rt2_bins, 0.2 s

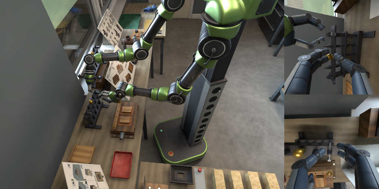R 674 -240 222, 13 -8 -99, -34 -94 3, 29, tips 0 -24 146, 12 21 146, -12 22 147. L 612 -134 213, 74 -56 -37, -29 23 -93, 10, tips 0 13 146, 12 -14 147, -12 -14 147. Base. Camera 514 753 1214, -14 -63 -77, -96 28 -6

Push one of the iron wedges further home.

0 117 135 128 120 131 114 198 128 128 128 128 128 128 128 128 128 116 148 133 135 137 118 230 128 129 128 128 128 128 128 128 128 128 128 128
